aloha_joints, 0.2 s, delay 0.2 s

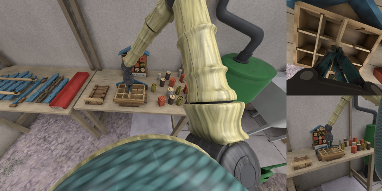R joints 128 17 18 105 -47 -35 70, 729 -199 109, 0 0 -100, -50 -87 0, 5. Torso joints 712. Head -26 49. Camera 120 -35 736, 58 -29 -76, -44 -90 0
[2.239, 0.296, 0.312, 1.837, -0.822, -0.605, 1.213, 0.05, 0.712, -0.455, 0.863]

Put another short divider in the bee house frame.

[2.199, 0.281, 0.300, 1.822, -0.825, -0.570, 1.215, 0.00, 0.712, -0.453, 0.863]
